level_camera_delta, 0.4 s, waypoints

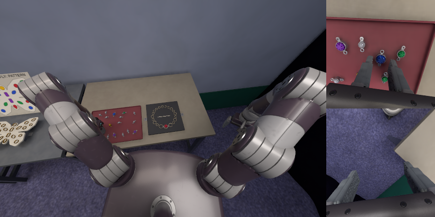R 417 650 285, 0 100 0, -87 0 49, 94. L -422 748 311, 1 100 0, -100 1 0, 34. Base. Camera 788, 0 83 55, 100 0 0

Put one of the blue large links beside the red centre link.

R500500500 L499520498500499500500
